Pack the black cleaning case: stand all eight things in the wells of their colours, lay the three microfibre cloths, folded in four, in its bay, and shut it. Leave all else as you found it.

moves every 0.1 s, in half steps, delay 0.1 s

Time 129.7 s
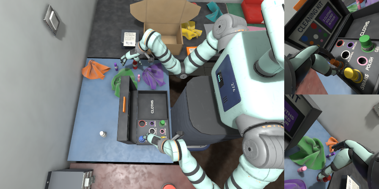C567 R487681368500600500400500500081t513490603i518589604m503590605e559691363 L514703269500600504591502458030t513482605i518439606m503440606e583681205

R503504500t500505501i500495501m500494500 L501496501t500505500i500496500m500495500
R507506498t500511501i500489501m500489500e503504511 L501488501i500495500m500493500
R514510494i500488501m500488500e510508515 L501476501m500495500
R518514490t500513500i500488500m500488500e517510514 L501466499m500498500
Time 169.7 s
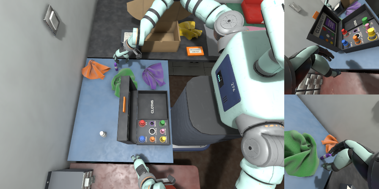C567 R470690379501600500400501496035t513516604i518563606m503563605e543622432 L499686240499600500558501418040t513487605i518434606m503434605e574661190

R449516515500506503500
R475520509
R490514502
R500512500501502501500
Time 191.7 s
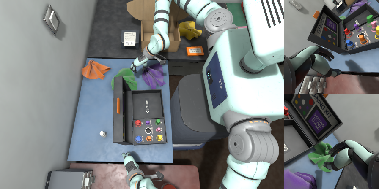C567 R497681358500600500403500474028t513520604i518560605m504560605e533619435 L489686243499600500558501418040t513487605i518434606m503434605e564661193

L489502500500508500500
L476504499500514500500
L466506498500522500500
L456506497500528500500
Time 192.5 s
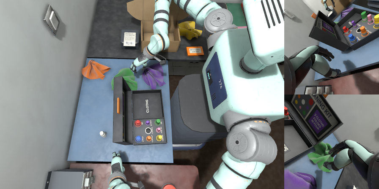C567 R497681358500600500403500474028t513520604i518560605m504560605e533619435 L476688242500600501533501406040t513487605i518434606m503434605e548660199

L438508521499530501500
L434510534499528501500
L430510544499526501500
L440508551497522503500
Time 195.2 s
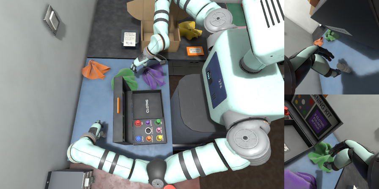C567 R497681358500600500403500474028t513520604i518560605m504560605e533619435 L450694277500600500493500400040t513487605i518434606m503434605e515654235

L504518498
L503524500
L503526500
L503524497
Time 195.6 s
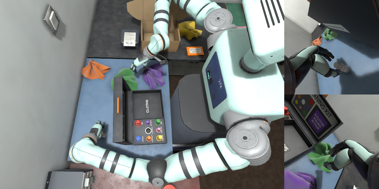C567 R497681358500600500403500474028t513520604i518560605m504560605e533619435 L450698278500600500493500400040t513487605i518434606m503434605e515656236

L503520497
L503512500
L503508500
hold
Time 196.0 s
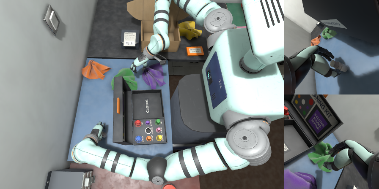C567 R497681358500600500403500474028t513520604i518560605m504560605e533619435 L450702277500600500493500400040t513487605i518434606m503434605e516657237

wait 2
Lt500494500i500506500m500506500
Lt500488500i500512500m500512500
Lt500487500i500513500m500512500
Lt500497499i500503499m500501499
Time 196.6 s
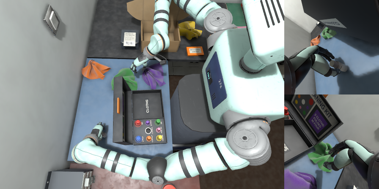C567 R497681358500600500403500474028t513520604i518560605m504560605e533619435 L450702277500600500493500400031t513483605i518439606m503439606e516657237

Lt501491498i499506498m500503499
Lt500497500i500503500m500504500
Lt500497500i500504500m500503500
Lt501492498i500508498m500503499
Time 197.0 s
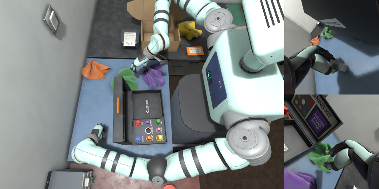C567 R497681358500600500403500474028t513520604i518560605m504560605e533619435 L450702277500600500493500400016t513474604i518446605m503445605e516657237

Lt502484494i499512496m500504498
Li499511496
Lt502484494i499513495m500506498
hold
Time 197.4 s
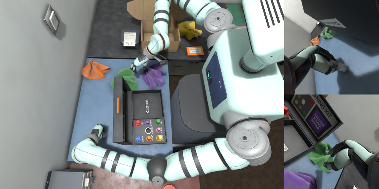C567 R497681358500600500403500474028t513520604i518560605m504560605e533619435 L450702277500600500493500400012t513472604i518448605m503448604e516657237

Lt501487496i500512496m501504499
Lt501490497i500510497m501502500
hold
L501498499i499509497
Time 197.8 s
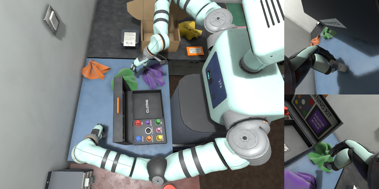C567 R497681358500600500403500474028t513520604i518560605m504560605e533619435 L450702277500600500493500400012t513473604i518448605m503448605e516657237

L503494497
L503486491t502490497i499508498
L504476482t502491498
L505472463
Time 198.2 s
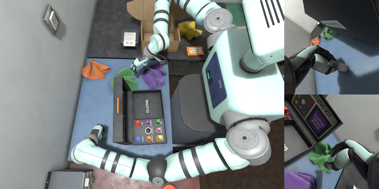C567 R497681358500600500403500474028t513520604i518560605m504560605e533619435 L450701276500600500493500400012t513473604i518448605m504448605e516657236

L507474443t501492498i499507498m500502499
L510476426t501493498i499506498m500501499
L509478418t501494498i499505498
L511480419t501496499m500500499
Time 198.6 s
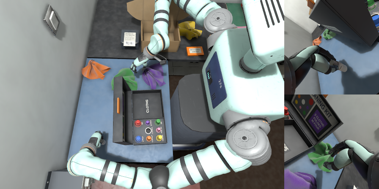C567 R497681358500600499403500474028t513520604i518560605m504560605e533619435 L451694265500600500493500400013t513474604i518448606m504448605e518655228

L512478426500496500500i499504498m500500501
L517478439499488499500t502492498i499506498m500501500
L524480457499480499500t502488496i499508497m500502499
L530480471500474500500t502486495i500510497m500503498
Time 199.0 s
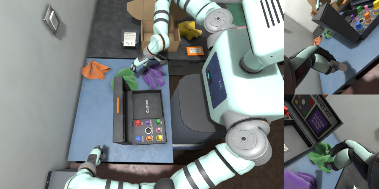C567 R497681358500600500403500474028t513520604i518560605m504560605e533619435 L454689249500600500498500400014t513474604i517448605m504448605e522653218

L535480478500470500500t502485495i500511497m500503499
L536478479500468500500t502484494i500513496m500504499
L535480481501468499500t502484494i499513495e546508461
L532482484501470499500i499514495m500505498
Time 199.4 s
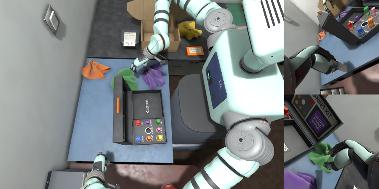C567 R497681358500600500403500474028t513520604i518560605m504560605e533619435 L461684243500600499520499402012t513473604i518449606m503448605e533654207

L528484485500474500500t502485495i498513495
L522488488500480500500
L515492493501488499500t502487496i498511496m501503499
L508496497501494499500t501489497i500510497
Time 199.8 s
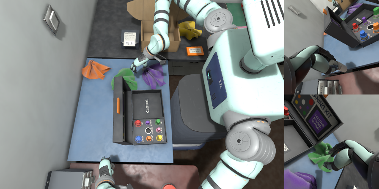C567 R497681358500600500403500474028t513520604i518560605m504560605e533619435 L467680239500600499540500408011t513473604i518449605m503449604e542655200

Lt501492498i500508498m500501500
L503500500t501494498i500506498
Lm500501500
Lt501496499i499505498
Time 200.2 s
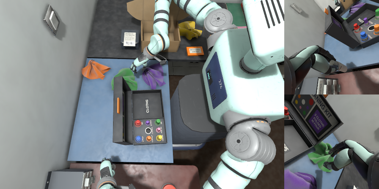C567 R497681358500600500403500474028t513520604i518560605m504560605e533619435 L468680239500600500543500410013t513474604i518449606m503448605e543655199

Lt501495499m501500500 B496499500
Lt501492498i500506498m500501500 B485498500
Lt501490497i500507498 B470496500
L514494503m500502499 B457493500
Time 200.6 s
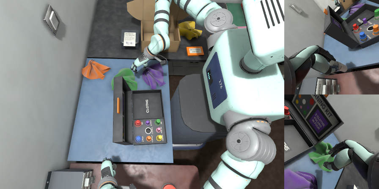C567 R499682358501600500403501474028t513520604i518560605m504560605e536619436 L469681239501600500542500409013t513475604i517449605m504448605e546655199

B450492500
Lt501491498 B450492500
B456493500
B468495500
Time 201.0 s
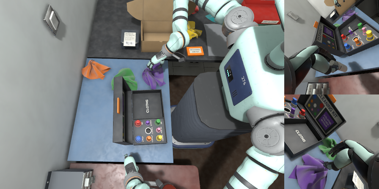C567 R522681362499600500403499474028t513520604i518560605m504560605e557619439 L493679243500600500542500409013t513474604i518449605m504448605e567655202

B483498500
Lt501493498
Lt501494498i499506498m500501500
hold
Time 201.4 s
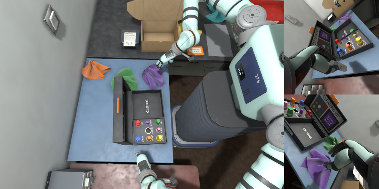C567 R531681363500600499403499474028t513520604i518560605m504560605e566619440 L501679244500600500542500409013t513474604i518449605m504448605e575655204

Lt501495499i500505499
Lt501493499
Lt501492498i500506498
hold
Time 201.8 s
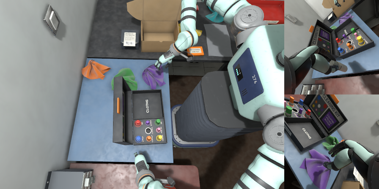C567 R530681363500600500403500474028t513520604i518560605m504560605e566619440 L500680244500600500542500409013t513474604i518449606m504448605e575655204

Lt500495498i499505498
Lt500497499i499504499
hold
L506500503500498500500t501494499
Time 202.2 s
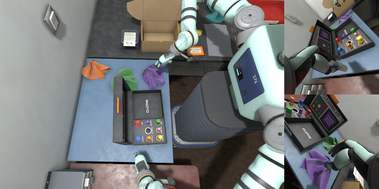C567 R529682363500600500403500474028t513520604i518560605m504560605e566619440 L500680244501600500542500409014t513475604i518449605m504448605e575655204

L506498506500494500500t501492498i500506498
L506498508500488500500
L509500514500482500500t501494498
L510498521500476500500t501495499i500505499
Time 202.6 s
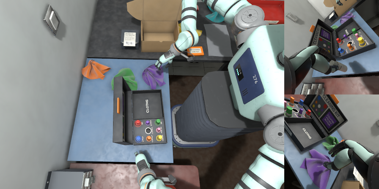C567 R530681363500600500403500474028t513520604i518560605m504560605e566619440 L500679245501600500545500411013t513474604i518449606m504448605e576655203

L513496524501472501500t501494499
L515496525501470501500t501492498i499506498
L513496527500468500500t501491498m500502499
L512498525500468500500t501494498i499505498m500501499
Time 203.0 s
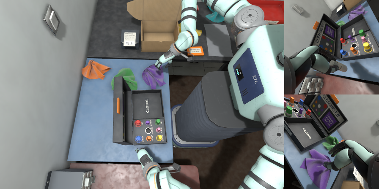C567 R530681363500600500403500474028t513520604i518560605m504560605e566619440 L503679250500600500564500423013t513474604i518449606m504448605e580655202

L513496524500470500500t501495499i500504499m500501500
L513496527500468500500t501496499
L513498529500468500500t501493499i500505499e493504507
L512498537500470500500
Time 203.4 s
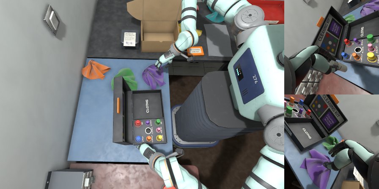C567 R530681363500600500403500474028t513520604i518560605m504560605e566619440 L505678255500600500579500439013t513474604i518449606m503448605e581655201

L511498546500470500500t500495499
L511498552500468500500t500497499i500504499
L511498555501468501500i500503499
L510498554500468500500t500498499m500500499
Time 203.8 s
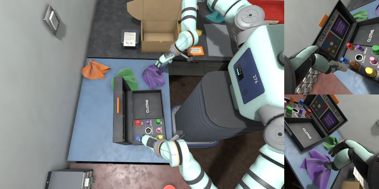C567 R530681363500600500403500474028t513520604i518560605m504560605e566619440 L507677265500600500593499463014t513475605i518449606m503448606e576656204

L510500554500468500500
L510504551501474501500i499502499
L508510544501480501500t500496499m500501500
L505520532500488500500t501491498i499504498m500502499
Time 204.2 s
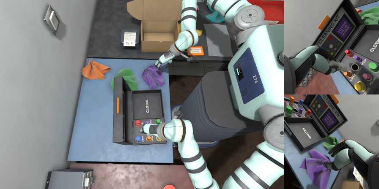C567 R530681363500600500403500474028t513520604i518560605m504560605e566619440 L509677277500600500599500485014t513475604i518449606m503448605e568657212

L503532520500494500500t501488497i500507498m500503499
L503540508t502486496i500509497m500504499
L501544501t501489497i500508498
L501540499t501492498i499506498m500503499
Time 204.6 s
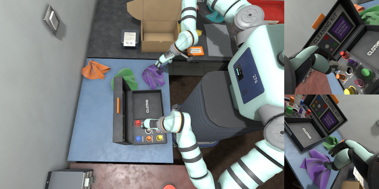C567 R530681363500600500403500474028t513520604i518560605m504560605e566619440 L509684282500600500600500492012t513473604i518449605m503448605e566661216

L501534499t501494498m500502499
L503528500t500495499i499504499
L503518500t500496499i500503499m500501500
hold
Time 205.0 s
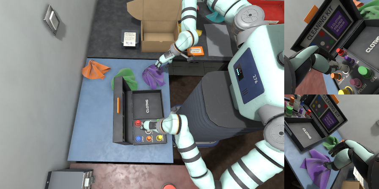C567 R530681363500600500403500474028t513520604i518560605m504560605e566619440 L509691282500600500600500491013t513474604i517449605m503449605e569665217

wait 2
Lt500496499
L503502500t500497499
Lm500501499
hold
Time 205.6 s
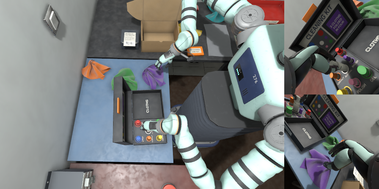C567 R530681363500600500403500474028t513520604i518560605m504560605e566619440 L509692282500600500600500491014t513475605i518449605m503448605e569665217

Lt501495499
Lt501492498i500504499
Lt501490497i500506498m501502499
L501502499
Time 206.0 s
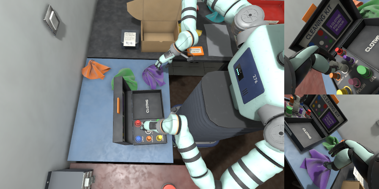C567 R530681363500600500403500474028t513520604i518560605m504560605e566619440 L509692282500600500600500491013t513475604i518449605m503448605e569665217

hold
L503502497i499507498
L503504497t501490497m500503499
L503506497
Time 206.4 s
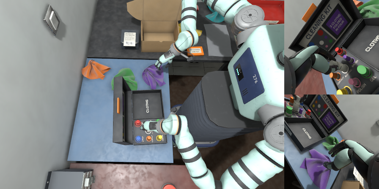C567 R530681363500600500403500474028t513520604i518560605m504560605e566619440 L509692282500600500600500491012t513474604i518449605m504448605e570665216

L501510499i499508497
L501512499
L503512500
L503514500t501489497
